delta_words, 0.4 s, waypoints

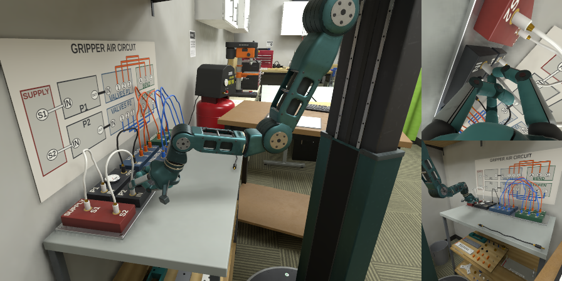R -239 421 683, -85 50 15, -50 -87 6, 17, tips 0 29 106, 9 5 149, -9 5 149. Base. Camera 1350, 0 36 93, 100 0 0

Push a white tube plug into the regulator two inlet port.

R right 2 up 4 tipright 1 close 1t500500500i483490488m518490488 B500500500
